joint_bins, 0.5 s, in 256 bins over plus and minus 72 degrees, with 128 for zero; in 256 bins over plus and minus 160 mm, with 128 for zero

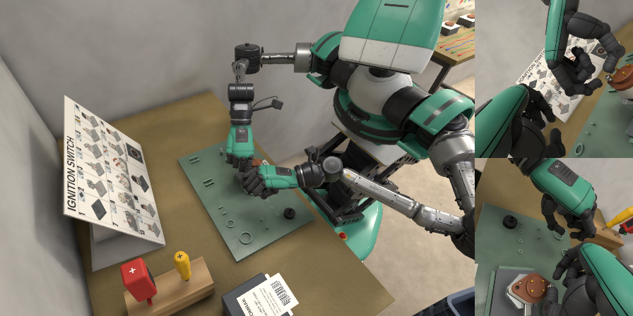R joints 101 39 -74 100 88 -67 0, 555 -24 96, -1 -2 -100, 49 87 -2, 4, tips 17 33 106, 18 60 108, 7 43 73, -9 39 64, -22 40 57. L joints 98 59 -86 125 20 -43 57, 599 72 109, 60 -14 -79, -63 53 -57, 3, tips 18 -34 107, 18 -60 108, 6 -43 74, -10 -40 66, -21 -39 60. Torso joints 129. Base. Camera 851 440 745, -34 -58 -74, -87 50 0

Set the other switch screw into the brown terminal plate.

130 129 130 127 131 125 125 12 128 127 128 128 129 128 128 128 128 127 129 129 129 127 129 128 128 128 128 128 128 128 8 128 128 128 128 128 128 128 128 128 128 128 128 128 128 128 128 128 128 128
